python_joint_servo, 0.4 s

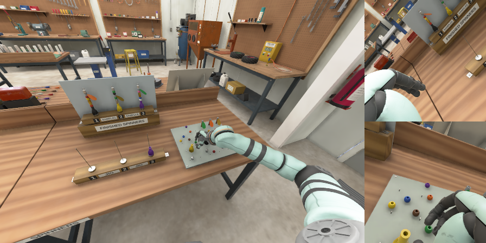R joints 27 62 -25 116 58 -72 96, 517 -265 59, 14 40 -91, 94 -34 0, 14, tips 14 21 90, 14 58 92, 5 36 62. L joints -35 84 80 132 130 -105 64, 308 401 318, 0 0 -100, -100 0 0, 81, tips 13 10 103, 18 -89 104, 3 -90 105. Torso joints 228. Base. Head -20 32. Camera 152 -30 551, 72 -29 -63, -34 -94 5
right.servo_j([0.472, 1.075, -0.439, 2.024, 1.017, -1.255, 1.683])
right.gripper.move(0.014)
right.move_thumb(0.014, 0.021, 0.090)
right.move_index(0.014, 0.058, 0.092)
right.move_middle(0.005, 0.036, 0.062)
left.servo_j([-0.616, 1.463, 1.398, 2.311, 2.274, -1.824, 1.121])
left.gripper.move(0.081)
left.move_thumb(0.013, 0.010, 0.103)
left.move_index(0.018, -0.089, 0.104)
left.move_middle(0.003, -0.090, 0.105)
torso.move(0.228)
base.move(0.000, 0.000, 0.000)
head.move(-0.352, 0.551)

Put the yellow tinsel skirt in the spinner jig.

right.servo_j([0.492, 1.007, -0.478, 1.989, 0.958, -1.264, 1.693])
right.move_thumb(0.015, 0.020, 0.090)
right.move_middle(0.005, 0.037, 0.062)
